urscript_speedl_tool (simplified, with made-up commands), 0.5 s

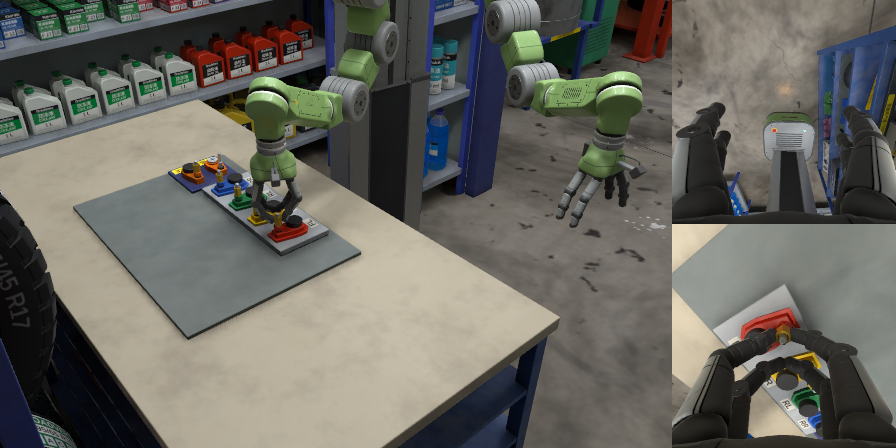R -136 749 1171, 0 100 0, -98 0 -17, 10, tips 18 -13 146, 18 13 146, -18 6 144, -18 -5 143. L 533 749 1176, 0 100 0, -86 0 -51, 126, tips 18 74 147, 18 -74 147, -18 -74 147, -18 74 147. Base. Camera 826, -1 55 83, 100 1 0

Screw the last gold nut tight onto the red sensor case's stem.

right: speedl(in_tool([0.004, 0.016, -0.003, -0.01, 0.00, -0.87]), a=5)
right: rq_move(224)
right: set_thumb([0.001, -0.032, 0.011])
right: set_index([0.000, 0.043, 0.017])
right: set_middle([0.000, 0.029, 0.012])
right: set_ring([0.000, -0.029, 0.012])
left: speedl(in_tool([0.000, 0.000, 0.000, 0.00, 0.00, 0.00]), a=5)
left: rq_move(0)
left: set_thumb([0.000, 0.000, 0.000])
left: set_index([0.000, 0.000, 0.000])
left: set_middle([0.000, 0.000, 0.000])
left: set_ring([0.000, 0.000, 0.000])
set_base([0.000, 0.000, 0.000])
